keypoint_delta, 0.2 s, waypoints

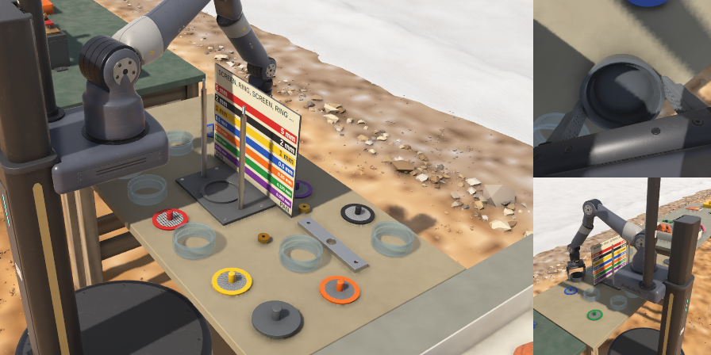R 20 944 1767, 0 100 0, -9 0 100, 103. Base. Camera 975, 3 53 85, 100 -5 0

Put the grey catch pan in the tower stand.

R479470500502500511502500489 B500500500
